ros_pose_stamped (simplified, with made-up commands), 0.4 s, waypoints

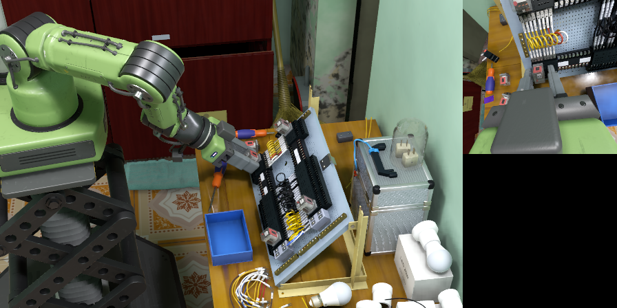R 426 -119 73, 75 -7 -66, -10 -100 0, 33. Camera 130 -1315 1212, 15 72 -67, 97 -23 -2
pose: {position: {x: 0.4263, y: -0.1188, z: 0.0727}, orientation: {x: 0.909, y: -0.044, z: 0.415, w: 0.018}}
gripper: {position: 0.0330}

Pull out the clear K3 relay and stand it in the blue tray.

pose: {position: {x: 0.4330, y: -0.1186, z: 0.0676}, orientation: {x: 0.908, y: -0.043, z: 0.416, w: 0.016}}
